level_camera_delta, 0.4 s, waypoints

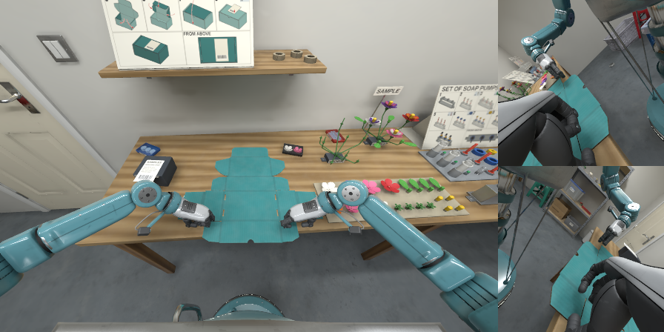R 154 561 231, -11 99 0, -99 -11 0, 23, tips 16 18 107, 22 67 109, 6 44 74. L -151 561 230, 10 99 0, -99 10 -1, 7, tips 16 -17 107, 20 -35 72, 6 -43 74. Base. Head 0 48. Camera 585, 0 74 67, 100 0 0

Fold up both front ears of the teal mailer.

R500500500500500500490t500500500i500478484m500500500 L500500500500500500501t500500500i500500500m500500500 B500500500 E500499
